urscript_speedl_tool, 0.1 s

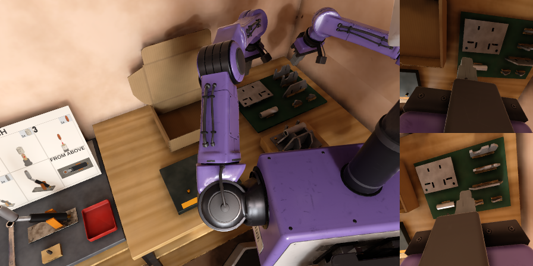R 340 656 852, -18 93 31, 92 4 40, 0. L 145 659 806, 0 99 12, 93 -4 38, 0. Base. Camera 860, -3 79 61, 100 4 0

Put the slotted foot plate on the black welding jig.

speedl(in_tool([-0.003, 0.008, -0.001, 0.00, 0.00, 0.00]), a=5) # right
rq_move(255) # right
speedl(in_tool([0.002, 0.009, 0.002, 0.00, 0.00, 0.00]), a=5) # left
rq_move(255) # left
set_base([0.036, 0.000, 0.07])
